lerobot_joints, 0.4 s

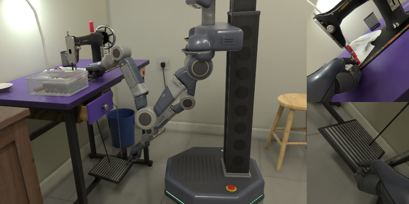R joints 19 14 -22 30 35 -12 -35, 453 -219 138, -5 0 -100, 99 10 -5, 0, tips 33 78 95, 30 117 119, 5 40 64, -10 38 58, -22 38 54. L joints 7 48 -21 106 20 -91 7, 566 79 748, 34 -13 -93, -87 33 -37, 0, tips 33 -78 95, 29 -110 122, 5 -40 64, -10 -37 59, -22 -37 54. Torso joints 227. Base. Camera 107 1309 1067, 14 -94 -32, -99 -13 -5
{"right_j1.pos": 19.0, "right_j2.pos": 14.3, "right_j3.pos": -21.7, "right_j4.pos": 30.5, "right_j5.pos": 35.4, "right_j6.pos": -11.8, "right_j7.pos": -34.9, "right_grip.pos": 0, "right_thumb_x.pos": 32.8, "right_thumb_y.pos": 77.7, "right_thumb_z.pos": 94.7, "right_index_x.pos": 29.7, "right_index_y.pos": 116.7, "right_index_z.pos": 119.2, "right_middle_x.pos": 5.2, "right_middle_y.pos": 40.2, "right_middle_z.pos": 64.2, "right_ring_x.pos": -9.7, "right_ring_y.pos": 37.6, "right_ring_z.pos": 58.5, "right_little_x.pos": -22.0, "right_little_y.pos": 37.8, "right_little_z.pos": 54.4, "left_j1.pos": 7.5, "left_j2.pos": 48.5, "left_j3.pos": -21.0, "left_j4.pos": 105.8, "left_j5.pos": 19.7, "left_j6.pos": -90.7, "left_j7.pos": 6.6, "left_grip.pos": 0, "left_thumb_x.pos": 33.0, "left_thumb_y.pos": -77.8, "left_thumb_z.pos": 94.9, "left_index_x.pos": 28.8, "left_index_y.pos": -110.3, "left_index_z.pos": 121.6, "left_middle_x.pos": 5.5, "left_middle_y.pos": -40.0, "left_middle_z.pos": 64.3, "left_ring_x.pos": -9.6, "left_ring_y.pos": -37.2, "left_ring_z.pos": 59.0, "left_little_x.pos": -21.9, "left_little_y.pos": -37.1, "left_little_z.pos": 54.5, "t1.pos": 227.0, "forward.pos": 0.0, "left.pos": 0.0, "turn_left.pos": 0.0}

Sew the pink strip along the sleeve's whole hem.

{"right_j1.pos": 16.2, "right_j2.pos": 17.4, "right_j3.pos": -20.5, "right_j4.pos": 25.3, "right_j5.pos": 31.8, "right_j6.pos": -12.5, "right_j7.pos": -30.2, "right_grip.pos": 0, "right_thumb_x.pos": 32.8, "right_thumb_y.pos": 77.8, "right_thumb_z.pos": 94.5, "right_index_x.pos": 29.6, "right_index_y.pos": 117.4, "right_index_z.pos": 118.4, "right_middle_x.pos": 5.2, "right_middle_y.pos": 40.2, "right_middle_z.pos": 64.1, "right_ring_x.pos": -9.8, "right_ring_y.pos": 37.6, "right_ring_z.pos": 58.4, "right_little_x.pos": -21.8, "right_little_y.pos": 37.9, "right_little_z.pos": 54.4, "left_j1.pos": 7.1, "left_j2.pos": 49.2, "left_j3.pos": -21.0, "left_j4.pos": 104.3, "left_j5.pos": 19.7, "left_j6.pos": -90.4, "left_j7.pos": 6.5, "left_grip.pos": 0, "left_thumb_x.pos": 33.3, "left_thumb_y.pos": -78.3, "left_thumb_z.pos": 94.5, "left_index_x.pos": 28.1, "left_index_y.pos": -106.3, "left_index_z.pos": 123.2, "left_middle_x.pos": 5.5, "left_middle_y.pos": -40.0, "left_middle_z.pos": 64.2, "left_ring_x.pos": -9.6, "left_ring_y.pos": -37.2, "left_ring_z.pos": 58.9, "left_little_x.pos": -21.7, "left_little_y.pos": -37.3, "left_little_z.pos": 54.7, "t1.pos": 226.1, "forward.pos": -0.2, "left.pos": 0.0, "turn_left.pos": 0.0}
